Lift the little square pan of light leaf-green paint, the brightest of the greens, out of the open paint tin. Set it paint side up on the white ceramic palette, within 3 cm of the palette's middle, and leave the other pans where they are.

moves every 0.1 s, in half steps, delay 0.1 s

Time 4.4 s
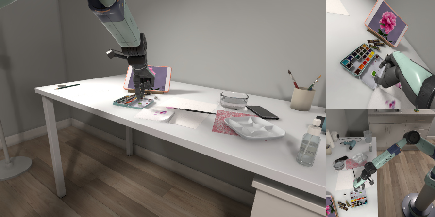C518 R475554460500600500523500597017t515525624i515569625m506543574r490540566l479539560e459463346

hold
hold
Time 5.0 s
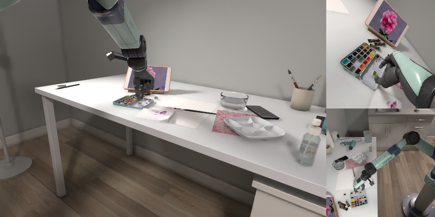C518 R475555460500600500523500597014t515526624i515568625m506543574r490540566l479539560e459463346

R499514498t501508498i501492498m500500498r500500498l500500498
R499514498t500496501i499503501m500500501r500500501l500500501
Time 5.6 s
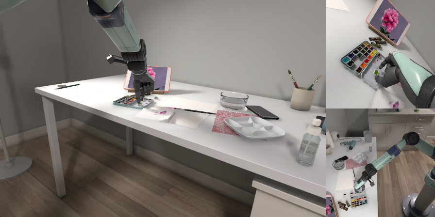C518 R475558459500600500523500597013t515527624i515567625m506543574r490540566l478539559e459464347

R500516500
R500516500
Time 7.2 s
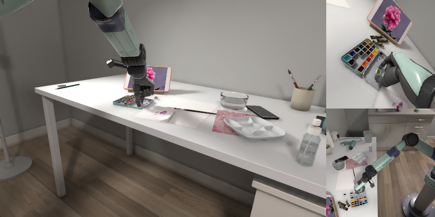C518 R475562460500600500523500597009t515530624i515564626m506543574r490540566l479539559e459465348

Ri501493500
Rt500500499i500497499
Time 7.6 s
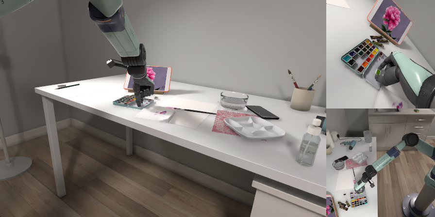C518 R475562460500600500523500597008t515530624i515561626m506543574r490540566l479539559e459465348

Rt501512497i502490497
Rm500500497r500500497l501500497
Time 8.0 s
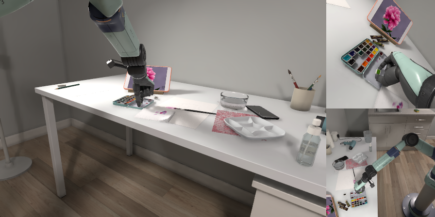C518 R475562459500600500523500597006t515531624i516560625m507544571r490540563l479539557e459465348

R503462497m500500497r500500497l500500498
R507442497
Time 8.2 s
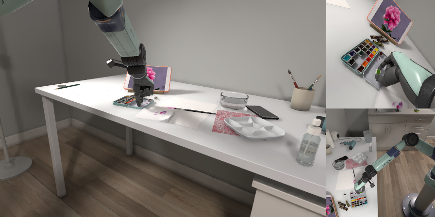C518 R475560459500600500523500597006t515531624i516561625m507544569r490540561l479540555e459464347

R509442495m500500497r500500497l500500498
R507460497
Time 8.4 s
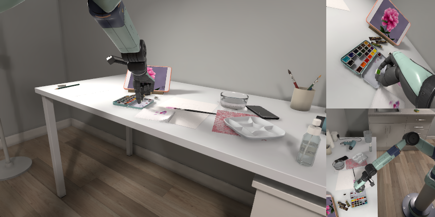C518 R476556459500600500523500597006t515531624i516561625m507544568r490540560l479539554e459462346

hold
R502496499m500500497r500501498l500501498
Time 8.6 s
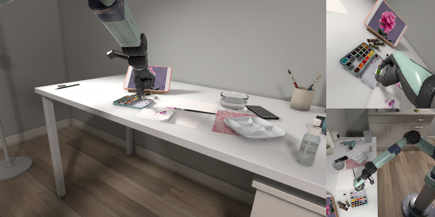C518 R476552459500600500523500597006t515531624i516561625m507544566r490540558l479540553e459461345

hold
hold
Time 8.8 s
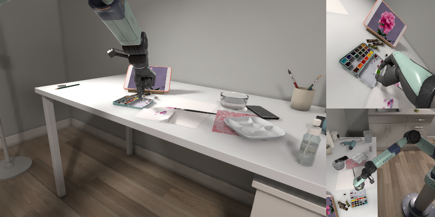C518 R476552459500600500523500597006t515531624i516561625m507544565r490540557l479540552e459461345

R523496487500502500500m500501499r499502499l500501499
R548492474500506500500
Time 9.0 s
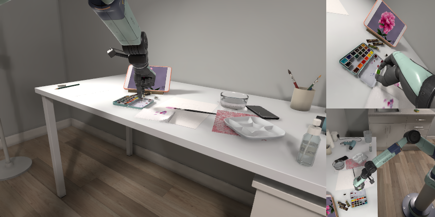C518 R476552459500600500523500597006t515531624i516561625m507544564r491541557l478541551e459461345

R582486455500510500500
R598486444500512500500
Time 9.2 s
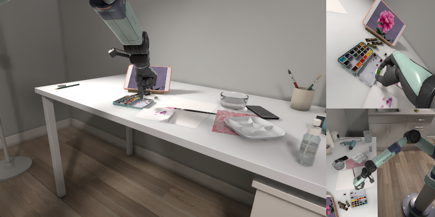C518 R481551456500600500525500597006t515531624i516561625m507545563r490542556l478541551e461460342

R614486434500512500500
R618490433500514500500
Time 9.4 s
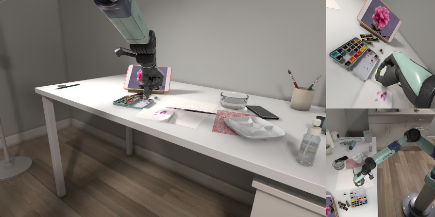C518 R489550451500600500528500596006t515531624i516561625m507545563r490542556l478541551e464460338

R621492433500514500500
R621494433500514500500e543518448
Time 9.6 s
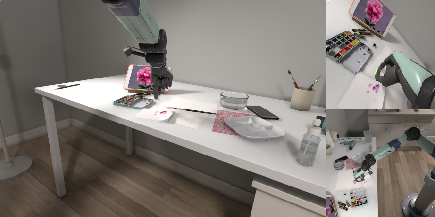C518 R498549446500600500532500595006t515531624i516561625m507545563r490542556l478541551e467461333

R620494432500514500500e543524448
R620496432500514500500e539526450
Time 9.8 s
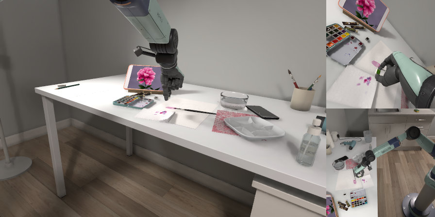C518 R508549440500600500535500594006t515531624i516561625m507545563r490542556l478541551e471463329

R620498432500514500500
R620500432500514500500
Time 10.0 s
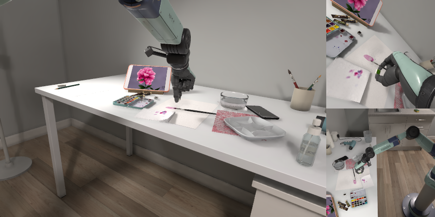C518 R518548434500600500539500592006t515531624i516561625m507545563r490542556l478541551e474465325

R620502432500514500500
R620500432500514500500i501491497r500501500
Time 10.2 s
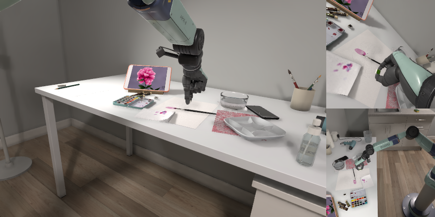C518 R528548429500600500543500590000t516538622i517554623m507545563r490542556l478541551e476467322

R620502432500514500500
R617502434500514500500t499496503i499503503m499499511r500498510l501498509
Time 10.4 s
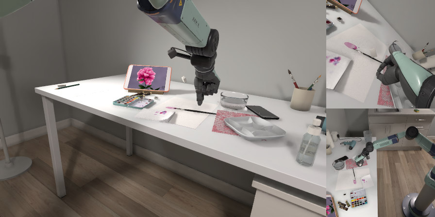C518 R538548423500600500546500589000t516540622i517552623m507545563r490543556l478541551e478470320

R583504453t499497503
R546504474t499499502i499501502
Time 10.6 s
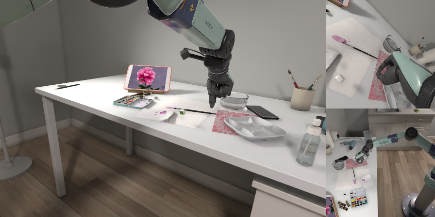C518 R547548418500600500550500587000t515538623i516554625m506543568r490541561l479540555e480474318

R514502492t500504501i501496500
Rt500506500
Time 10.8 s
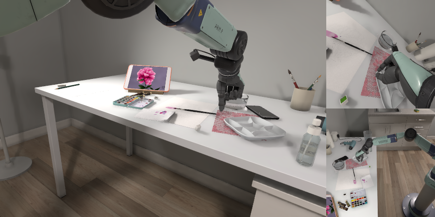C518 R550549416500600500551500586000t515537624i516555626m506544574r490540566l479539560e481475318

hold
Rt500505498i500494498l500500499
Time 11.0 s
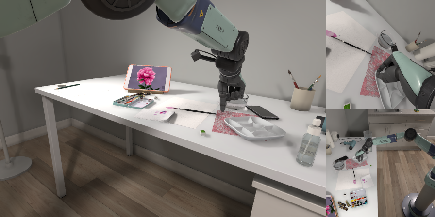C518 R551549415500600500551500586000t515540625i517553626m506544574r490540566l479539560e481475318

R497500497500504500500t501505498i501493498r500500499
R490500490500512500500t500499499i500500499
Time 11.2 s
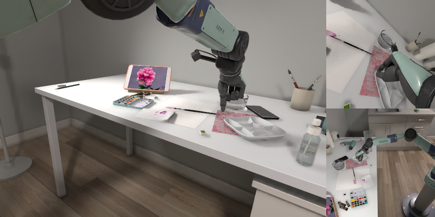C518 R551549415500600500551500586000t515540625i517552626m506544574r490540566l479539559e481475318

R478502479500524500500t500490500i498513501r500499500
R466502468500534500500t500486500i498518501r500500501l500500501
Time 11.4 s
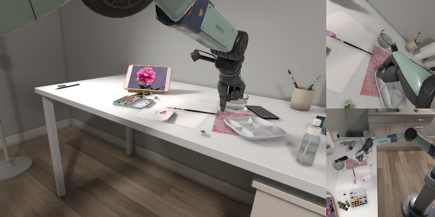C518 R550549415500600500554500584000t515539625i517551625m506544574r490540565l479539559e480471317

R457502460500542500500i498519501
R454502455500546500500i499512499
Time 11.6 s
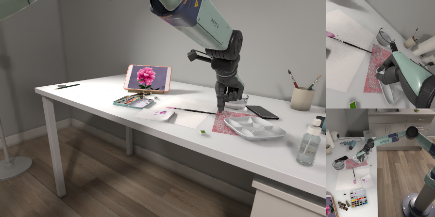C518 R547549412500600500562500579008t515530625i515562628m506544574r490540566l478539559e476464317

R452502454500548500500i500503498
R453502451498548501500
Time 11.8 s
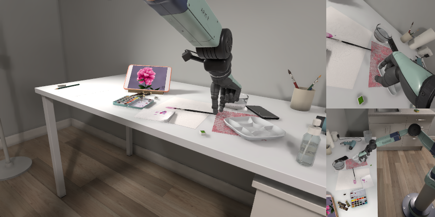C518 R543549409500600501572500570015t515526624i515569626m506544574r490540566l478539560e471455319

R453502451498548501500
R454504452498548501500
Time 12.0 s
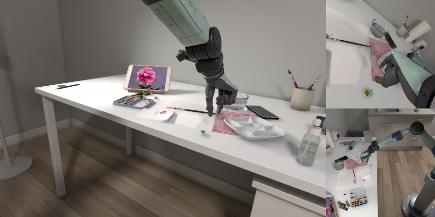C518 R539550405500600500580500559015t515526624i515568625m506544574r490540566l478539560e464449323

R455510454499548498500
R458516457499550498500
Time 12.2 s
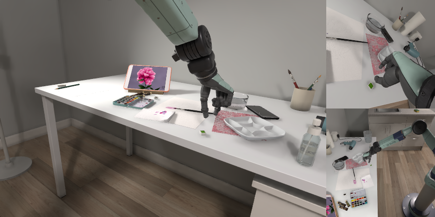C518 R535550401499600500588500548015t515526625i515568625m506544574r490540566l478539560e457444328

R463522463499546498500
R474526474500538500500
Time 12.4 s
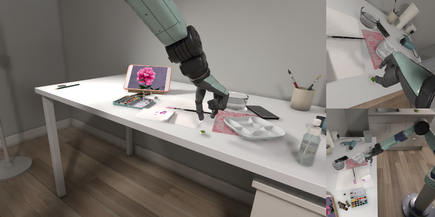C518 R532552397500600500594500535015t515526625i515568625m506544574r490540566l478539560e450441334

R485530484500526500500
R494528492500516500500
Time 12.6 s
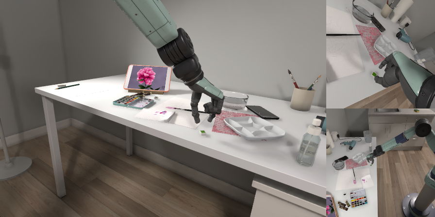C518 R530554395500600500597500525015t515526625i515568625m506544574r490540566l478539560e447442338

R497524497
Re504508505
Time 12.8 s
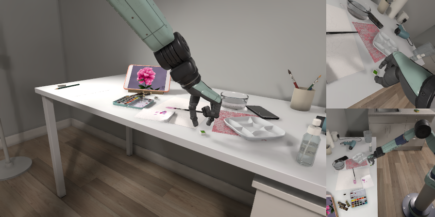C518 R529556394500600501598500521015t515526625i515568625m506544574r490540566l478539560e446443340

hold
R500502500
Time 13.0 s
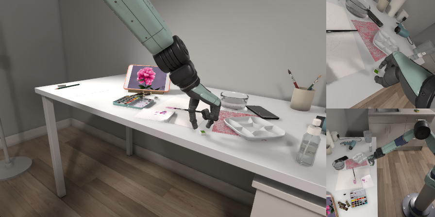C518 R529557394500600500598500520015t515526625i515568625m506544574r490540566l478539560e446443340

hold
hold
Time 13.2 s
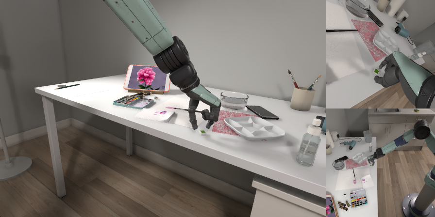C518 R529557394500600500598500520015t515526625i515568625m506544574r490540566l478539560e447443340

hold
R504504502
R507506505
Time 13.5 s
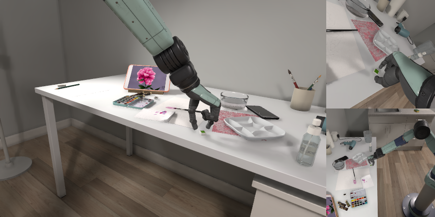C518 R529558394500600500598500520015t515526625i515568625m506544574r490540566l478539560e447443340

R509508505
R508510504
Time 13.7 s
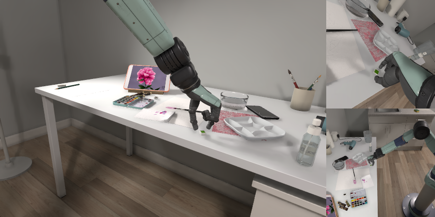C518 R530558395500600500598500520015t515526625i515568625m506544574r490540566l478539560e447444340

R505512503
R501514502
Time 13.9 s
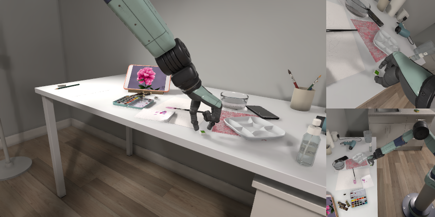C518 R530559395500600500598500520015t515526625i515568625m506544574r490540566l478539560e448445341

R500514500
R500516500
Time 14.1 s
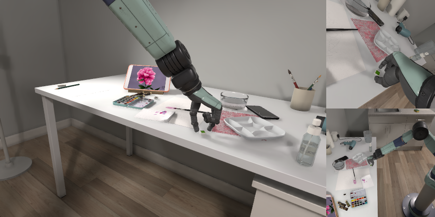C518 R530560395500600500598500520015t515526625i515568625m506544574r490540566l478539560e448445341

R500516500
R500516500
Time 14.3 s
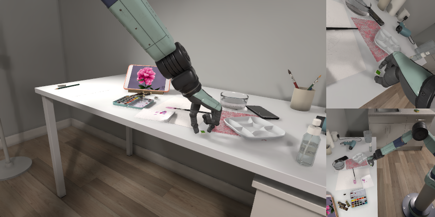C518 R530562395500600500598500520015t515526625i515568625m506544574r490540566l478539560e448446342

R500516500
R500500500
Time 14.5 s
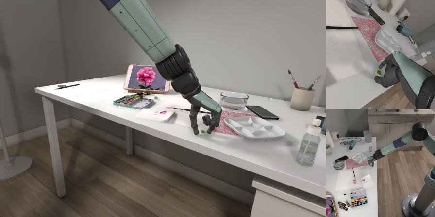C518 R531562395500600500598500520015t515525624i515568625m506544574r490540566l478539560e448447342

hold
hold
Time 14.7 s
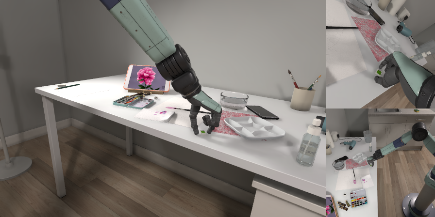C518 R531562395500600500598500520015t515526624i515568625m506544574r490540566l478539560e448446342

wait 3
Rt500503500i499499500
Rt500506500i500496500
R500502500
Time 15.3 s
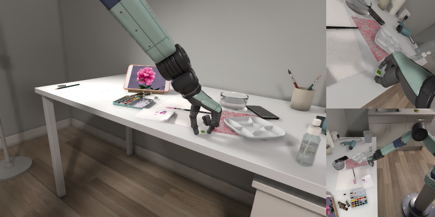C518 R531562395500600500598500520014t515527625i515567625m506544574r490540566l478539560e448446342

Rt500505500i500496500
Rt500505500i500496500
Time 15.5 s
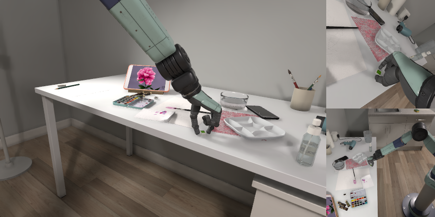C518 R531562395500600500598500520009t515530625i515565625m506544574r490540566l478539560e448446342

Rt500505500i500496500
Rt500506499i500496500
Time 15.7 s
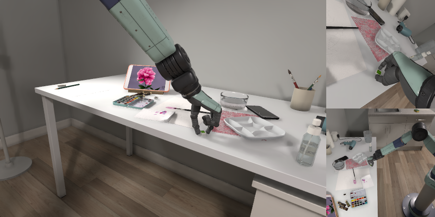C518 R530562395500600500598500520006t515532625i515562625m506544574r490540566l478539560e448446342

Rt500506499i500495500
Ri501496499r500500499l501500499
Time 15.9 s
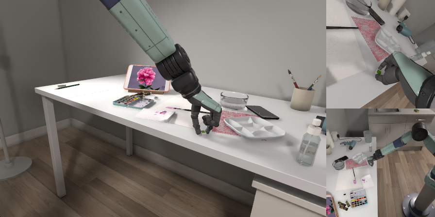C518 R530562395500600500598500520004t515533625i515561626m506544574r490540566l478539560e448446342

Rt501508497i501493497m500500498r500500497l501500498
Rt502512496i502489496m500500497l501500497
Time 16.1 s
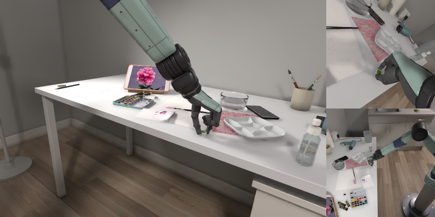C518 R531562395500600500598500520003t515534625i516561626m506544574r490540566l479539559e448446342

R500492500r500500497
R500478500m500500497r500500497l501500497
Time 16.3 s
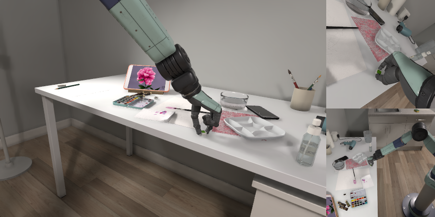C518 R530562395500600500598500520003t515534624i516560625m506544572r490540564l479539558e448446342

R504456502m500500497r500500497
R508440501m500500497r500500497l500500498
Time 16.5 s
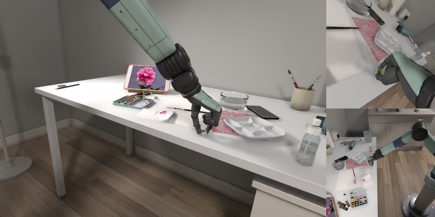C518 R530560395500600500598500520003t515534624i516560625m506544570r490540562l479539556e448445341

R511444501m500500497r500500497l500500498
hold
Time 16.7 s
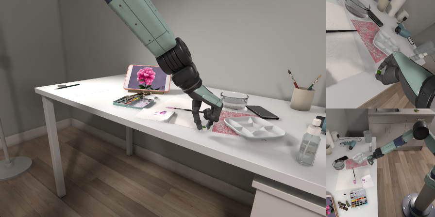C518 R531555395500600500598500520003t515534624i516560625m506544569r490540560l479539555e448443338

Rm500500497r500501497l500501498
hold
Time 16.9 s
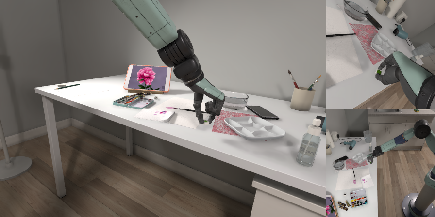C518 R532552395500600500598500520003t515534624i516560625m506544567r490540559l479540554e448442337

Rm500500497l500501498
hold
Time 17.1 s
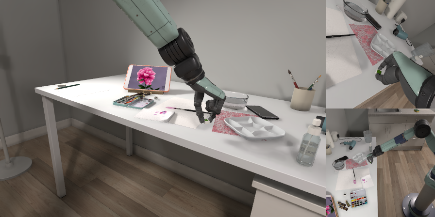C518 R532552395500600500598500520003t515535624i516560625m506544566r490541558l479540553e448442337

R507496502500498500500m500501498r500501499l500501499
R529488505500496500500
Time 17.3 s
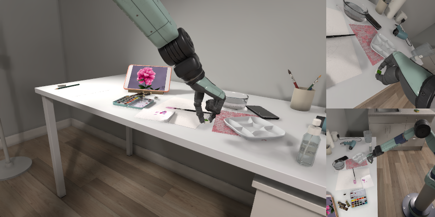C518 R532552395500600500598500520003t515535624i516560625m506544564r490541557l478541552e448442337

R559480509500494500500
R591478514500492500500m500500499r499501499
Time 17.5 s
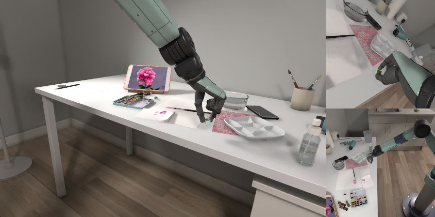C518 R534551396500600500598500521003t515535624i516560625m506545563r490542557l478541551e451443336

R613480519500490500500
R627488521500490500500
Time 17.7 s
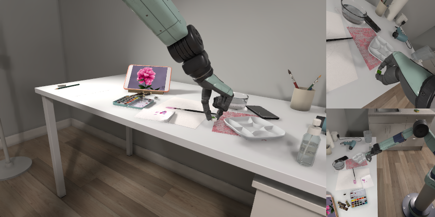C518 R542549397500600500597500524003t515535624i516560625m506545563r490542556l478541551e457448334

R630496521500488500500
R629506520500488500500
